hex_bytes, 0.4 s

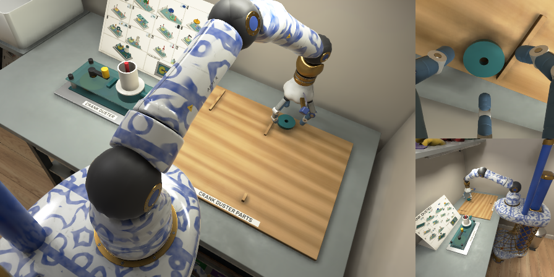R 312 728 670, 0 100 0, -84 0 54, 79, tips 0 -48 147, 42 24 147, -41 24 147. Base. Camera 785, 6 79 61, 100 -7 0

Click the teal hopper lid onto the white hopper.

7FE7FD91E8008008008798008618007B47D17FA84E7CF800800800800
